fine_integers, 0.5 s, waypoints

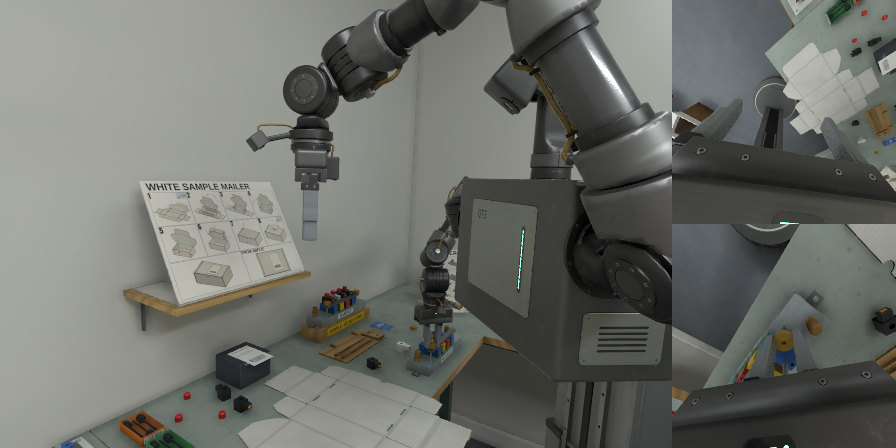R 51 -525 86, -1 0 -100, 99 16 0, 24. L 457 9 522, 0 0 -100, 0 -100 0, 110. Camera 467 640 605, -8 -99 -12, -100 8 3
5119,-52473,8600,-20262,-23917,8,2434,45715,910,52204,-31408,-15,8,11000

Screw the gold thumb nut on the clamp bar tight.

5108,-52506,8566,-7546,-30428,61,3923,45729,881,52205,-31408,-38,8,11000
